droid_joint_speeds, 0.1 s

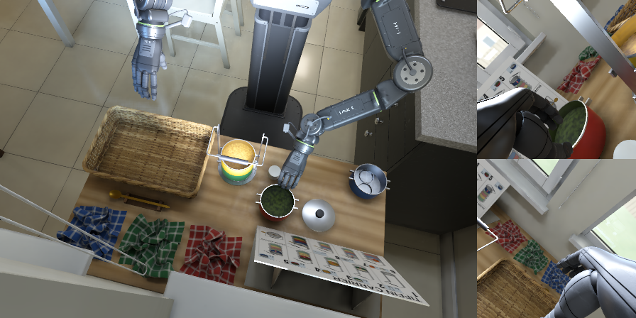R joints 120 69 -111 121 73 -69 55, 500 -272 397, 0 0 -100, 100 0 0, 81, tips 13 -10 103, 18 89 104, 3 90 105, -11 90 102, -24 88 86. L joints 69 38 -114 95 -8 -45 101, 564 120 93, 34 -3 -94, -90 29 -33, 26, tips 13 -20 104, 17 -59 105, 3 -59 105, -11 -59 102, -23 -61 92. Torso joints 772. Base. Camera 976 18 1069, -42 -5 -91, -22 97 4

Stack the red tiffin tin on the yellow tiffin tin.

[0.00, 0.00, 0.00, 0.00, 0.00, 0.00, 0.00, 0.00, 0.000, 0.000, 0.000, 0.000, 0.000, 0.000, 0.000, 0.000, 0.000, 0.000, 0.000, 0.000, 0.000, 0.000, 0.000, -0.07, -0.03, 0.02, -0.10, -0.07, 0.05, 0.04, 0.68, 0.000, 0.000, 0.000, 0.000, 0.000, 0.000, 0.000, 0.000, 0.000, 0.000, 0.000, 0.000, 0.000, 0.000, 0.000, 0.000, 0.000, 0.000, 0.00]
